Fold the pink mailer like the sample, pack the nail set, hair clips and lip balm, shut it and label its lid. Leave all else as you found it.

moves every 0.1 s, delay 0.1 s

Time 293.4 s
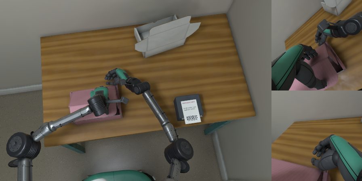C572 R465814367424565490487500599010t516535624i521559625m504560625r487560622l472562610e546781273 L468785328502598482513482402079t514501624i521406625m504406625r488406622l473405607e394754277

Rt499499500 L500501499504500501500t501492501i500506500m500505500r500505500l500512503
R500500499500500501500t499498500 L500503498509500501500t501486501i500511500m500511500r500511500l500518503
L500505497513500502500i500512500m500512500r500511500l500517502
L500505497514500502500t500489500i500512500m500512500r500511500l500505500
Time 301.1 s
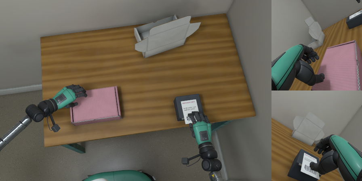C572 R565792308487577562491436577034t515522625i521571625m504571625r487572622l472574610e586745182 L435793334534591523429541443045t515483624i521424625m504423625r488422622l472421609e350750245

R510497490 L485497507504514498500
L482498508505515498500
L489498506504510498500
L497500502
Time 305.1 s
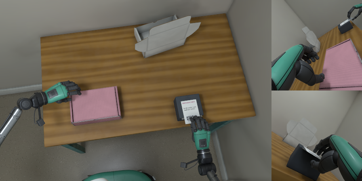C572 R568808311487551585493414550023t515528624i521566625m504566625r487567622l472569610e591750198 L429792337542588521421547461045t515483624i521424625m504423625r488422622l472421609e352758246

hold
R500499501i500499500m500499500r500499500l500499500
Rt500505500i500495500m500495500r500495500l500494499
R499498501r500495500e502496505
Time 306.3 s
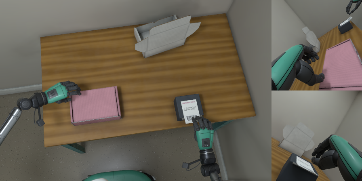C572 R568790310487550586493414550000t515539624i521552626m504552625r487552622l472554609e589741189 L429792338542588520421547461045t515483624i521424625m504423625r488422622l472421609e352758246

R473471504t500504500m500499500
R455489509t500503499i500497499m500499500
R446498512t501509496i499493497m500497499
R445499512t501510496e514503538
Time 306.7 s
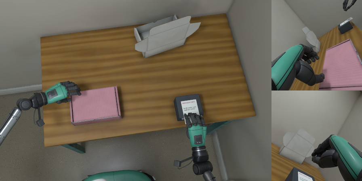C572 R555783312487550586493413550000t515541624i521551626m504550625r487551622l472553609e588743187 L429792337542588521421547461045t515483624i521424625m504423625r488422622l472421609e352758245

R445499511t500504499i500497499m500499500e517490557
R445501511i500497499e514492566
R445501511e508500570
R445500511
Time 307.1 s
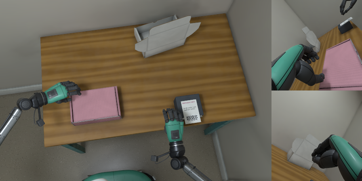C572 R528783318487550586493413549000t515541624i521551626m504550625r487551622l472553609e595743216 L429792337542588521421547461045t515483624i521424625m504423625r488422622l472421609e352758246

R445499511
R444499511
R444499511
R444499511500499499500
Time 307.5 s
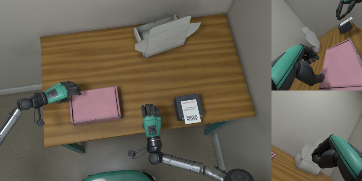C572 R505782323487550586493413550000t515541624i521551626m504550625r487551622l472553609e588747248 L429792338542588521421547461045t515483624i521424625m504423625r488422622l472421609e352758246

R445499511
R445499511
R444499511e451510549
R444499511e449509543
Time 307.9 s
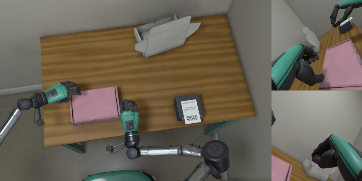C572 R484782328487550585492414550000t515541624i521551626m504550625r487551622l472553609e575751266 L429792338542588521421547461045t515483624i521424625m504423625r488422622l472421609e352758246

R445498510e448511534
R445500509500500500500e449514527
R445504504t501503499i500497499e451525517
R449509499e457536506
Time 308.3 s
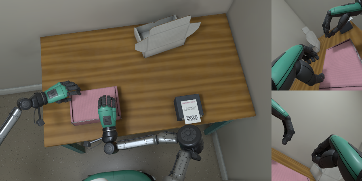C572 R458783332488551585493414550000t515541624i521551626m504550625r487551622l472553609e548759284 L429792338542588521421547461045t515483624i521424625m504423625r488422622l472421609e352758246

R469507497e474527499
R490503498
Rt500503499
Ri499497499
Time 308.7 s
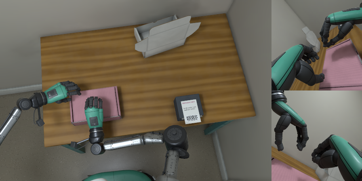C572 R450785332488550585493414550000t515541624i522551626m504549625r487551622l472553609e541765283 L429792337542588521421547461045t515483624i521424625m504423625r488422622l472421609e352758246

hold
hold
R521499501t501502499i500498499m500501500r500501500l500501500
R544499502t500496500i500506500m500508500r500507500l499507501
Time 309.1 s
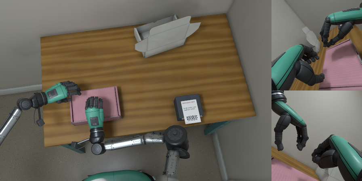C572 R450785332487550585493414550000t515541624i521551626m504550625r487551622l472553609e542765283 L429792338542588521421547461045t515483624i521424625m504423625r488422622l472421609e352758246

R555499502t500489500i500512501m500514500r500511500l500511500e552485482
R555499501t500487501i500514501m500513500r500514500l500512500e550483478
R552499499i500510499m500510500l501509500e548484473
R551501496t500495500i500505499l501506500e545486468
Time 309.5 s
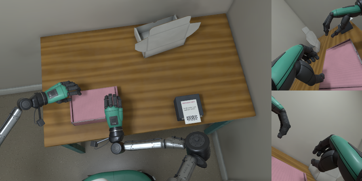C572 R476785332487550585492414550020t515529625i521564626m504564625r487565622l472566609e566759273 L429792338542588521421547461045t515483624i521424625m504423625r488422622l472421609e352758246

R551503491500500500500e543486464
R551505486e540487459
R550506484e536487455
R550506484
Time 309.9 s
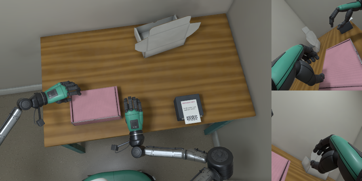C572 R495786328487550586492414550023t515528624i521566625m504566625r487567622l473569609e579754261 L429792338542588521421547461045t515483624i521424625m504423625r488422622l472421609e352759246

R550506484
R549506484
R550506484
R550506484
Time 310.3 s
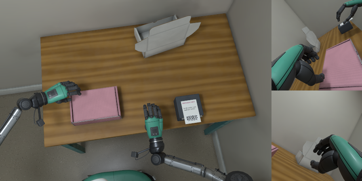C572 R516789321487550586492413550023t515528624i521566625m504566625r487567622l473569609e592748238 L429792337542588521421547461045t515483624i521424625m504423625r488422622l472421609e352758246

R550506484
R550506484
R550506484500501501500e499484457
R550506485
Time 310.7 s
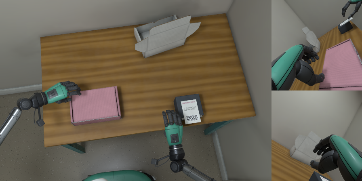C572 R540792313487550586492413549023t515528624i521566625m504566625r487567622l473569609e595737212 L429792337542588521421547461045t515483624i521424625m504423625r488422622l472421609e352758246

R550506485
R550506484
R550506484
R547508485
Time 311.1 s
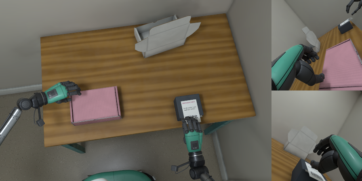C572 R559794307487550586492413549023t515528624i521566625m504566625r487567622l473569609e593732203 L429792337542588521421547461045t515483624i521424625m504423625r488422622l472421609e352758246

R531523492499500500500
R512537501498500500500
R500530510
R497514516500501499500
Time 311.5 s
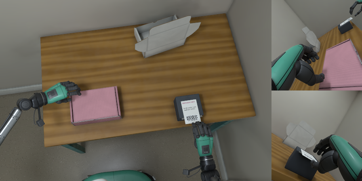C572 R569806305486551585492414551023t515528624i521566625m504566625r487567622l473569609e594734208 L429792338542588521421547461045t515483624i521424625m504423625r488422622l472421609e352758245

R497504518501501500500
R497502516
R498502510
hold
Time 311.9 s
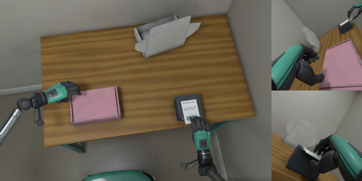C572 R568807311487550585493414550023t515528624i521566625m504566625r487567622l473569609e595737213 L429792337542588521421547461045t515483624i521424625m504423625r488422622l472421609e352758246

hold
hold
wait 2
Rt500505500i500495500m500495500r500495500l500495500
hold
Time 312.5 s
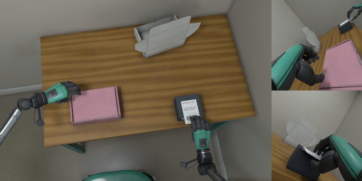C572 R568808312487550585493414550023t515528624i521566625m504566625r487567622l473569609e595738214 L429792338542588521421547461045t515483624i521424625m504423625r488422622l472421609e352758246

Rt500505500i500495500r500495500l500495500
Rt500504500i500495500m500495500r500494500l500495500
Rt500504500i500495500m500495500r500495500l500495500
Rt500504500i500495500m500495500r500494500l500495500
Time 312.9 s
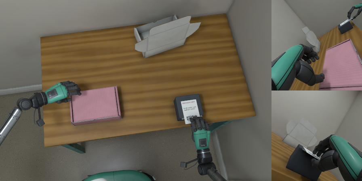C572 R568808312487550585493414550011t515534624i521559626m504560625r487560622l473562609e595738214 L429792338542588521421547461045t515483624i521424625m504423625r488422622l472421609e352758246

Rt500504500i500494500m500495500r500494500l500495500
Rt500504500i500494500m500495500r500494500l500495500
Rt500504500i500497500m500495500l500495500
Rt500505500i500500499m500500499
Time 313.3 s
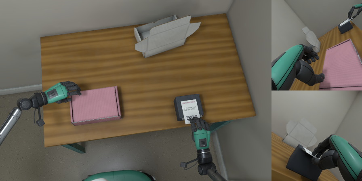C572 R568808312487550585493414550003t515536625i522554626m504555626r487553622l473556609e595738214 L429792337542588521421547461045t515483624i521424625m504423625r488422622l472421609e352758246

Rt501506498i499495498m500498498l500495500
Rt501514495i499491497m500495498r501497499l500495500
Rt502520491i499486495m500493497r501496498
R500500500500500500500t503521491i499486495r501495498
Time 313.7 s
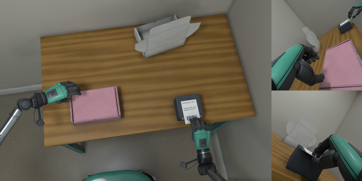C572 R568807312487550586493413550000t515539624i521553626m504555625r487552622l472550610e595738214 L429792337542588521421547461045t515483624i521424625m504423625r488422622l472421609e352758246

Rm501493497
Rt502518493
Ri498487494
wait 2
R500492499e499498488
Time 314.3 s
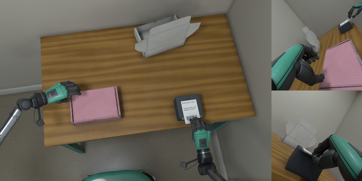C572 R568807312487549586493413549000t515540624i522552626m505554625r488552622l473549610e595738214 L429792337542588521421547461045t515483624i521424625m504423625r488422622l472421609e352758246

R500480497
R500469495
R500461495
R498455498
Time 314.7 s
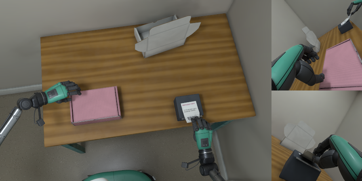C572 R568797311487550585493414550000t515542623i522552625m505553625r488548621l473549610e594734206 L429792338542588521421547461045t515483624i521424625m504423625r488422622l472421609e352758246

R491456500
R473471504
R455489509
R446498512
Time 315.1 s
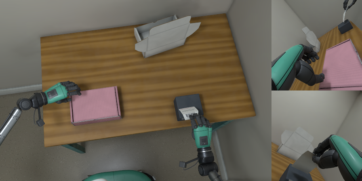C572 R561783311487550585493414550000t515542623i522552625m505553625r488548621l473549610e591728196 L429792337542588521421547461045t515483624i521424625m504423625r488422622l472421609e352758246

R445500512e509519528
R444499511e508521535
R444499510
R445500510
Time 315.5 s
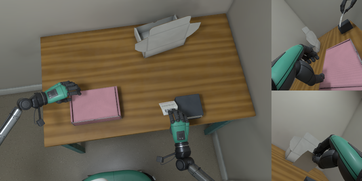C572 R537783316487550586493414550000t515542623i522552625m505553625r488548620l473549610e594736208 L429792338542588521421547461045t515483624i521424625m504423625r488422622l472421609e352758246

R445499511500499499500
R445499512
R445499511
R445499511
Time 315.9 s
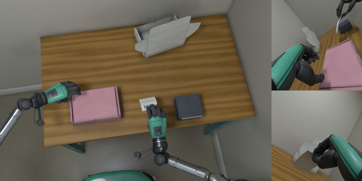C572 R511782322487550585492414550000t515542623i522552625m505553625r488548620l473549610e592747238 L429792338542588521421547461045t515483624i521424625m504423625r488422622l472421609e352758246

R445499510e469519563
R445499511e463517560
R445499511e458517553
R444499510e455517547
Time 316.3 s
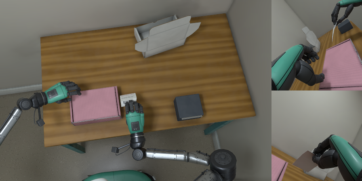C572 R490782326487551585492414550000t515542623i522552625m505553625r488548620l473549610e581753258 L429792338542588521421547461045t515483624i521424625m504423625r488422622l472421609e352758246

R444499510e452515541
R445499510501499500500e449513535
R445499509
R445505504
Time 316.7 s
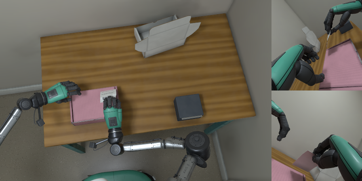C572 R464782332487550586492413549000t515542623i522552625m505553625r488548620l473549610e556761279 L429792338542588521421547461045t515483624i521424625m504423625r488422622l472421609e352758246

R450509499
R469507497
R489502498e488501503
hold
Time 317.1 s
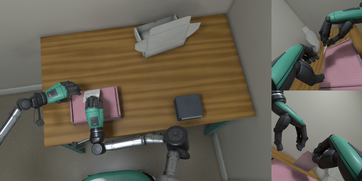C572 R449785332487550586492414550000t515542623i522552625m505553625r488548620l473549610e542766283 L429792338542588521421547461045t515483624i521424625m504423625r488422622l472421609e352758246

hold
Rt502515493m500494496
hold
R500505498 L502500500
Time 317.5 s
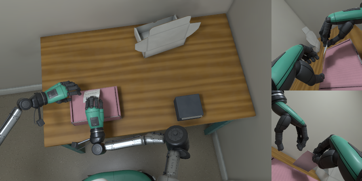C572 R450785332487550585492413550000t515542623i522552625m504553625r488548620l473549610e542766283 L429792338542588521421547461045t515483624i521424625m504423625r488422622l472421609e352758246

R501515493 L507501500
R502523488 L511501501
R502526487 L512501501
R502524488e496510497 L511500501
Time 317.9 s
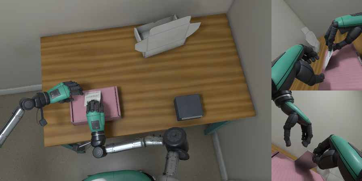C572 R450793328487550586492413549000t515542623i522552625m504553624r488548620l473549610e541770281 L433793338542588520421547461045t515483624i521424625m504423625r488422622l472421609e353759247

R502520489 L511500501
R501513491 L517503502500499500500
R501506495 L526506503
L536510505e515501518
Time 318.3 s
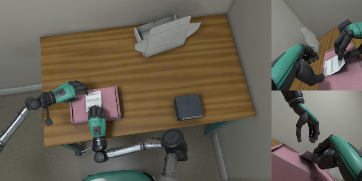C572 R451800324487550586492413549000t515542623i522552625m504553624r488548620l473549610e540773280 L440794339542588521421547461045t515483624i521424625m504423625r488422622l472421609e356760250

L543512507e520501522
L536515506
L519520503
L505519500
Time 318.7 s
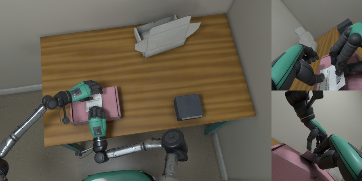C572 R451800324487550586492413550000t515542623i522552625m504553624r488548620l473549610e540773280 L454800341542588521421547461045t515483624i521424625m504423625r488422622l472421609e362761257

L500514499
L500510500
L500511500
L500511499
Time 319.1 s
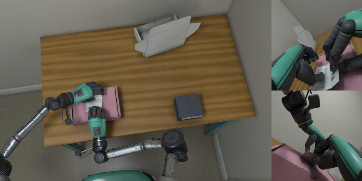C572 R451799324487550586492413549000t515542623i522552625m504552624r488548620l473549610e540773280 L454804341542588521421547461041t515479623i521424625m504423625r488422622l472421609e364764257

Lt500506501
L502510500t500508502
Lt500510502
Lt500511502
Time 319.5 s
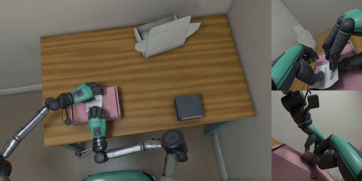C572 R451800324487550586492413549000t515542623i522552625m504552624r488548620l473549610e540773280 L454805341542588521421547461039t515477623i521424625m504423625r488422622l472421609e364764257

Rt501508497i499493497m500498499 Lt500512502
Rt499500500i500499500m500500501 Lt500513502
Rt500499500i500501500m500501500r500501500l500501500 Lt499514502
Rt500498500i500502500m500502500r500502500l500502500 Lt499515502
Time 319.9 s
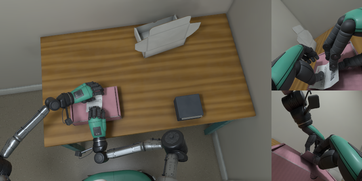C572 R451799324487550586492413549000t515541623i522553626m504553625r488548620l473549610e540773280 L454804341542588521421547461039t516478623i521424625m504423625r488422622l472421609e364764257

Rt500498500i500502500m500503500r500503500l500503500 Lt499516502
Rt500498500i500503500m500503500r500504500l500504500 Lt499517502
Rt500491500i500510500m500508500r500511500l500510500 Lt499518501
Rt501488501m500508501l499514500 Lt499519501
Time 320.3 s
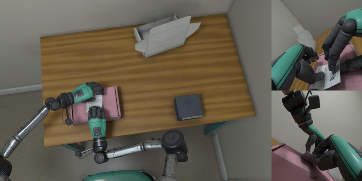C572 R451799324487550586492413549006t515536623i522557625m504557624r488553620l473554609e540773280 L455804341542588521421547461040t515478625i521424625m504423625r488422622l472421609e364764257

Rt501488501m500507501r499510501l500511500 Lt499520500
Rt501491500r499507501l500507500 Lt499521500
Lt499521500
Rt500497500 Lt499522500
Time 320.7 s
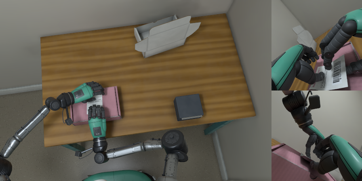C572 R451799324487550586492413549025t516524624i522564625m504564625r487564621l473566609e541773280 L455804341542588521421547461041t516480624i521424625m504423625r488422622l472421609e364764257

R500500498t500499500
R500500494t500501501e501506497 Lt498523499
R501500490t500503500e503509494
R502499486t500503500e504510493 Lt497523499
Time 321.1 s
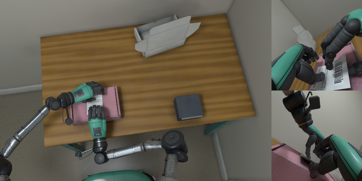C572 R451800323487550586492413549025t515523625i522564626m504564625r487565621l473566609e541773280 L455804341542588521421547461042t517480624i521424625m504423625r488422622l472421609e364764257

R502497484t500503500e503508494 Lt496523500
R502498483t500503500e501506496 Lt493521500
R501497480t500503499e502507495 Lt490520500
R502496478499500500500e503512491 Lt487518499
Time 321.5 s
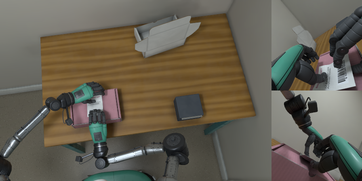C572 R452799315487550586492413549021t515528625i522564626m504564625r487565621l473566609e542777277 L455803340542588521421547460046t522484624i521424625m504423625r488422622l472421609e364764257

R502496485t500502500e504511491 Lt487517499
Rt500501500 Lt486517499
R500500501 Lt486517499
Lt485516499
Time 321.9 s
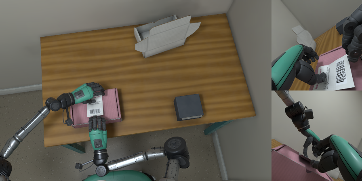C572 R453797310487550586492413549020t515529624i522564626m504564625r487565621l473566609e543780275 L455804340542588521421547460045t520483624i521424625m504423625r488422622l472421609e364764257

Lt484516498
Lt483515498
hold
R499502505 Lt483513499
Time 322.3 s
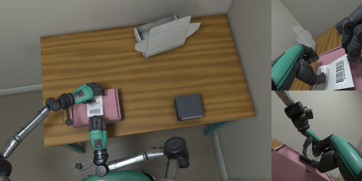C572 R453797311487550586492413549019t515530624i522564626m504564625r487565621l473566609e543780275 L455804340542589520421547460044t517483623i521424625m504423625r488422622l472421609e364764257

R499503505
R499502504 Lt485513499
Lt487513499
Lt488512499
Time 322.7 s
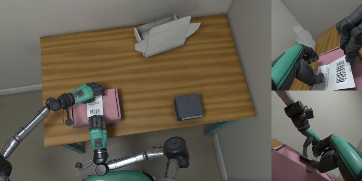C572 R452798311487550586493413549019t515530624i522564626m504564625r487565621l473566609e543780275 L455804340542588521421547460043t513481622i521424625m504423625r488422622l472421609e364764257

Lt489513500
Lt490512500
R500501502 Lt492512501
R510493502 L498507503
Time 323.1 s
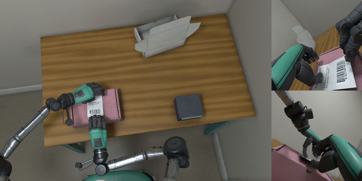C572 R452798311487550586492413549019t515530624i522564626m504564625r487565621l473566609e543780275 L455804340542588521421547460041t512479622i521424625m504423625r488422622l472421609e364764257

R525481503 L498501503t494513501
R539479508 L499496502t495513501
R546486512e548474488 L499491501t497512501
R547493517e548472484 L500492489t500508501
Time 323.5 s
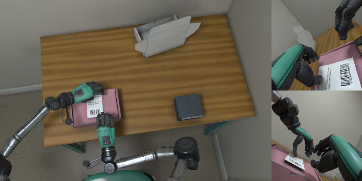C572 R467791314487550585492414550019t515529624i522564626m504564625r487565621l473566609e559773272 L455803341542589521421546460051t507489623i521424625m504423625r488422622l472421609e364763257

R546497522e544473479 L502495473t505499501e484489488
R545499524500500500500e540474476 L502503472500500500500t507493501e485492488
R545499524 L501507486t506492501
R546501525 L501513497
